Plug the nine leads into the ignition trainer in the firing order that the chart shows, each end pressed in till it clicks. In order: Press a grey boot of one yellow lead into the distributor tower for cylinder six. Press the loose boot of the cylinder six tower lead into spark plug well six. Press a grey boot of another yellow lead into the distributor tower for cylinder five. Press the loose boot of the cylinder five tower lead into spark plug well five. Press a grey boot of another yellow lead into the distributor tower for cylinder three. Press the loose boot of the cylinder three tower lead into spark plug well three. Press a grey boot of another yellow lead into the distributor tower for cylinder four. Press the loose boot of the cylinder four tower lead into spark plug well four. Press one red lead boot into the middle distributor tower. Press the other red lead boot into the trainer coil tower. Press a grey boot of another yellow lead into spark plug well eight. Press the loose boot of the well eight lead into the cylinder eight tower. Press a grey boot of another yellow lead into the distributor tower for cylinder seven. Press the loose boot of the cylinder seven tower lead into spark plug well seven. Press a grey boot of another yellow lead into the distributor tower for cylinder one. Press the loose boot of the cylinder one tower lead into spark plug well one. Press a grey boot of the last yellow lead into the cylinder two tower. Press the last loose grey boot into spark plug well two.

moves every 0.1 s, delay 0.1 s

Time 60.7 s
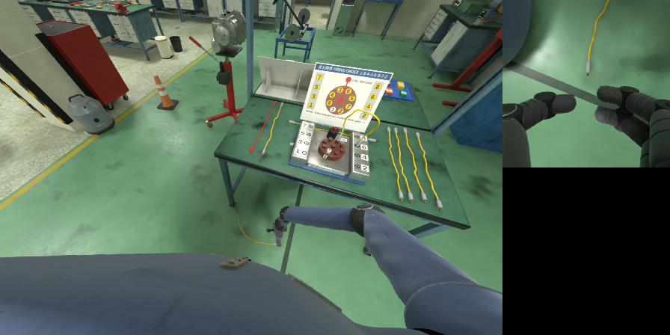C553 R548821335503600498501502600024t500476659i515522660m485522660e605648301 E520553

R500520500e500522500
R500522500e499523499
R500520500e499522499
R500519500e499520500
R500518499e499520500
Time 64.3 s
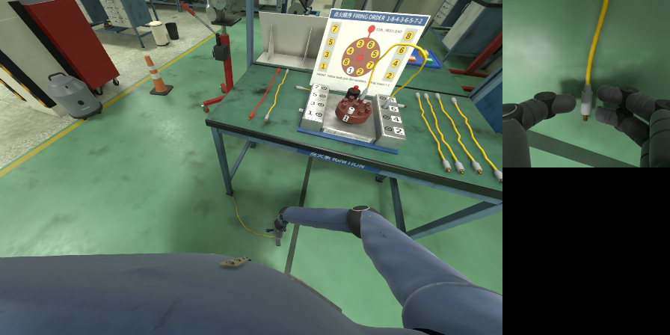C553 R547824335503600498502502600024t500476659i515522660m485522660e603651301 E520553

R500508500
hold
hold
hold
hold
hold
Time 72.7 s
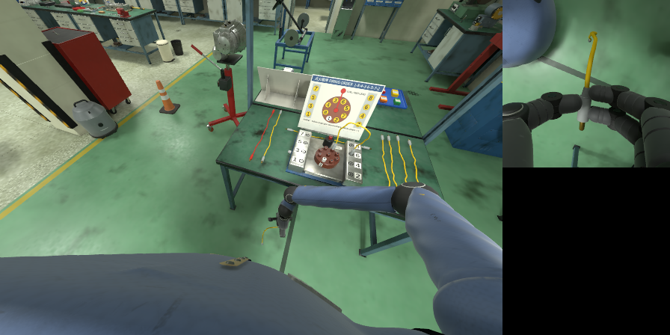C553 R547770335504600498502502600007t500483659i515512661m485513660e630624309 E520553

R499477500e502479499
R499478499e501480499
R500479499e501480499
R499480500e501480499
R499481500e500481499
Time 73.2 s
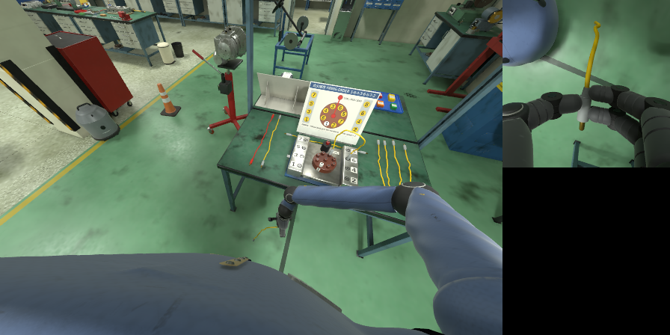C553 R547770336504600498502502600007t500483659i515512661m485513660e630623309 E520553

R499483500e499481499
R499487499e499484499
R499490499e500490500
R500493499e502495500
R500496500
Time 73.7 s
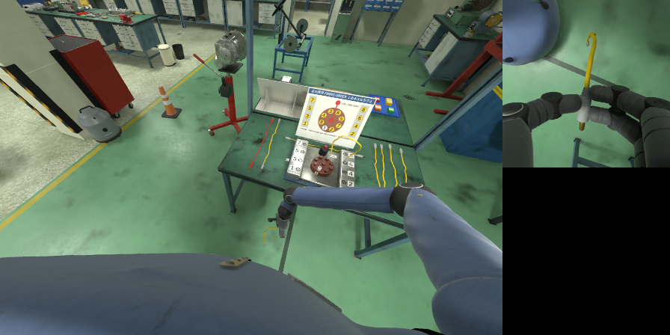C553 R547771335504600498502502600007t500483659i515512661m485513660e630624309 E520553

hold
hold
hold
hold
hold
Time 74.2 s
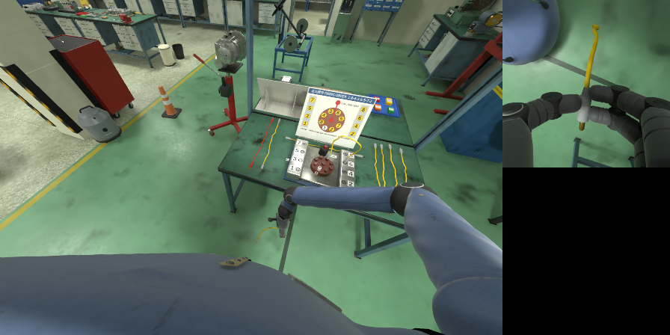C553 R547771335504600498502502600007t500483659i515512661m485513660e630623309 E520553

hold
hold
hold
hold
hold
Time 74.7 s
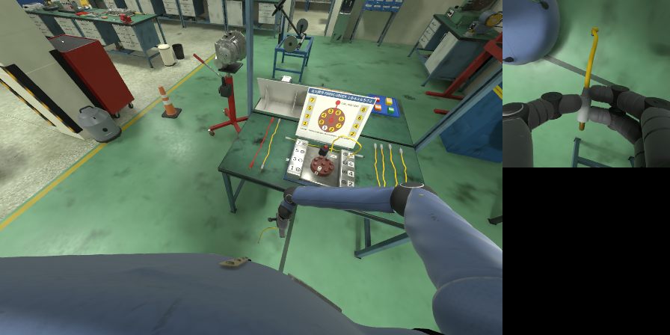C553 R547771335504600498502502600007t500483659i515512661m485513660e630623309 E520553

hold
hold
hold
hold
hold
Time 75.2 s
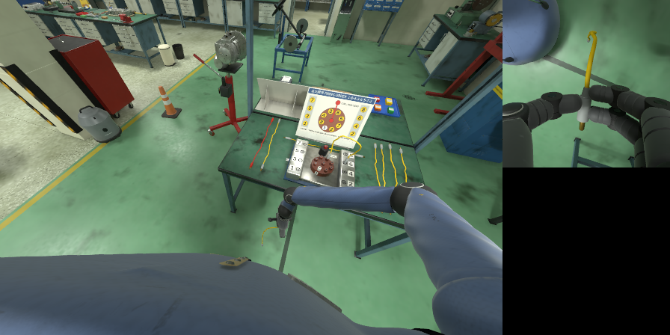C553 R547771335504600498502502600007t500483659i515512661m485513660e630623309 E520553

hold
hold
hold
hold
hold
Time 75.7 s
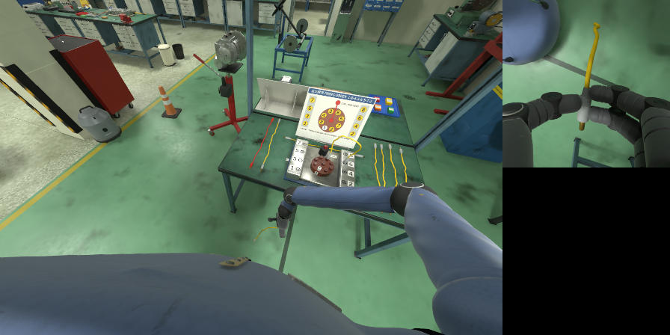C553 R547771335504600498502502600007t500483659i515512661m485513660e630623309 E520553

hold
hold
hold
hold
hold
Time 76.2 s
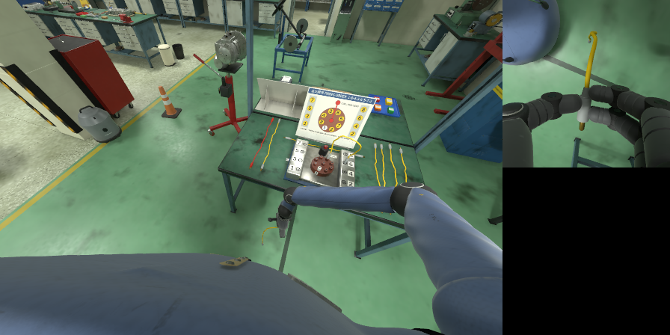C553 R547771335504600498502502600007t500483659i515512661m485513660e630623309 E520553

hold
hold
hold
hold
hold
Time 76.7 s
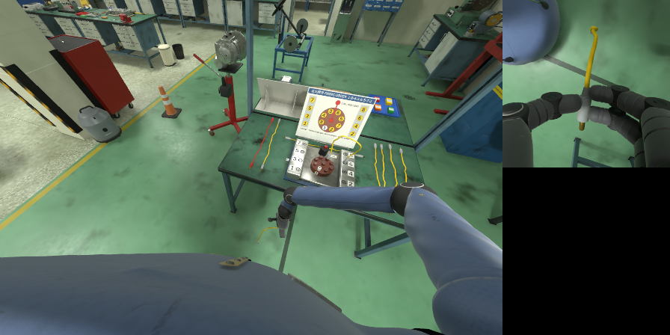C553 R547771335504600498502502600007t500483659i515512661m485513660e630623309 E520553

hold
hold
hold
hold
hold
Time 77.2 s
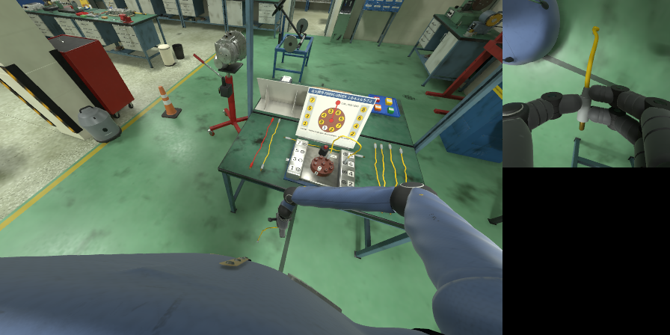C553 R547771335504600498502502600007t500483659i515512661m485513660e630623309 E520553

hold
hold
R499487500
R499474500500500501500
R500461500500500503500e519478500
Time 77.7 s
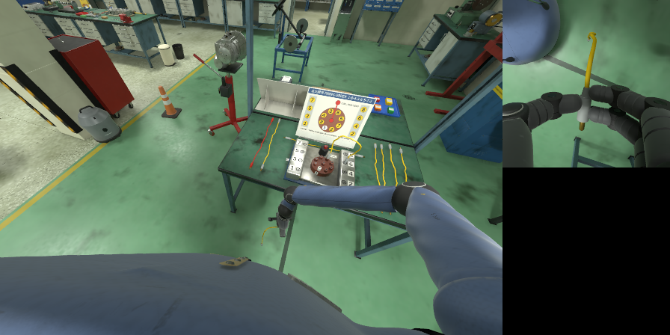C553 R546767336504600498502502600007t500483659i515512661m485513660e630622309 E520553

R500452499499499505500e525472499
R500446500499498507500e529468496
R499445499498498508500
R498444499498499507500
R498445499498499507500e525470493
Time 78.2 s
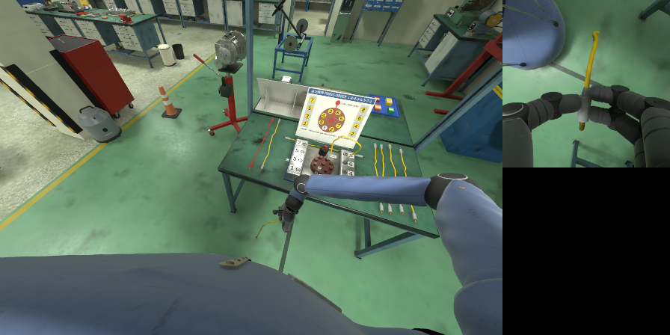C553 R547741335493600497500503600007t500483659i515512661m485513660e644608307 E520553

R497444499499499507500t500520486m500485492e524468493
R497444499499499507500e523470491
R497445499498499507500e520472491
R496444499498499507500e520470491
R496444499499499507500
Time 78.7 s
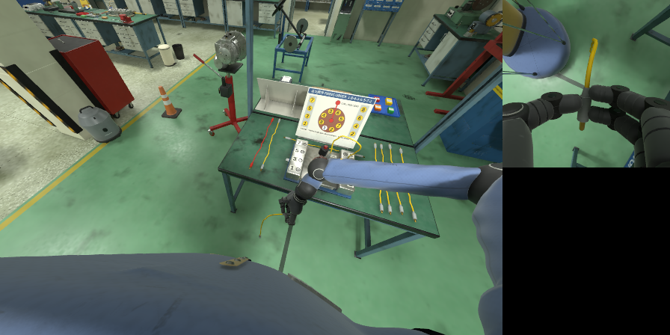C553 R545711335481598496498504600007t500483659i515512661m485513660e656592303 E520553

R496444498499499507500
R495446498498499507500
R495445499498499507500e515471490
R496444499499499507500e515471488
R496445499499499507500e516474485
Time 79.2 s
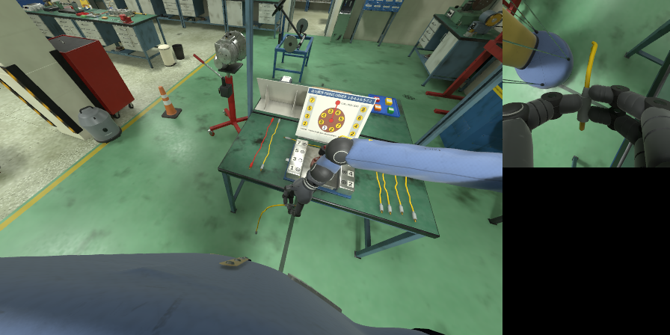C553 R543681334469595495496504600007t500483659i515512661m485513660e665577298 E520553

R496445498499499507500e516474484
R496445499499500507500e516474483
R496444499499500508500e516477480
R496444499499500508500e516478478
R496445499499500508500e514478480
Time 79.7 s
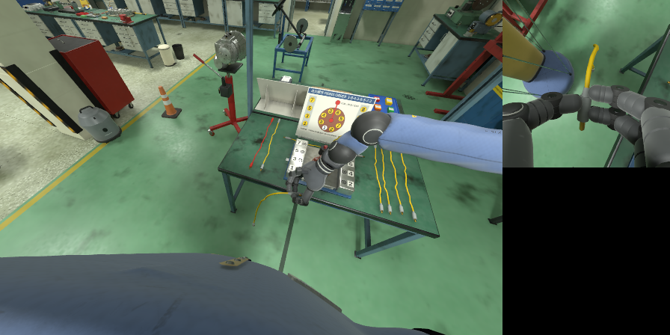C553 R542651334457590495495504600007t500483659i515512661m485513661e673562290 E520553

R496445499499500509500e515479478
R497445499500501509500
R498444500500502509500
R499444500499504509500
R499445502500506509500e516487470
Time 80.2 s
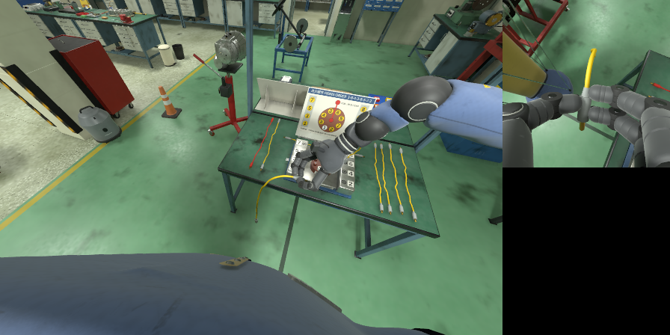C553 R541618334443582497498503600007t500483659i515512661m485513661e681549277 E520553

R501448509501508510500e515490467
R505452518501509510500e513495469
R511460530501510510500e511500472
R514470540501510510500
R516484546502510509500
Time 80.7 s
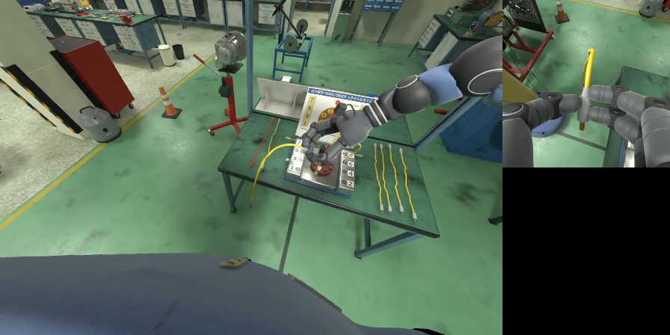C553 R545595344431572508513501599007t500483659i515512661m485513661e685544266 E520553

R517493550502510508500
R517500551502510506500e501513497
R517503549503510504500e501510500
R517505549502511502500e499509505
R516506549502511502500e498509508
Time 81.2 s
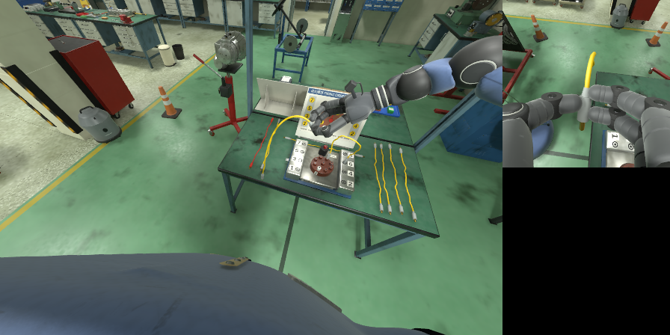C553 R555594371427564523530501595007t500483659i515512661m485513661e685550265 E520553

R516509549502511501500e496509509
R517510550502512500500e495510511
R516513548501511500500e494509513
R515515546501510501500e494509514
R514516541
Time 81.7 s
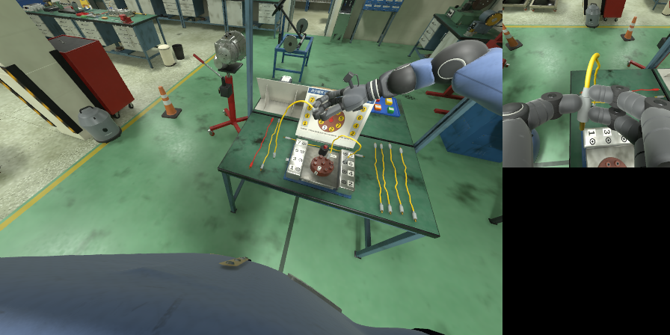C553 R565600398431562537547501588007t500483659i515512661m485513661e682553273 E520553

R511514535502503500500
R509513527
R506509520
R504506514
R502505510
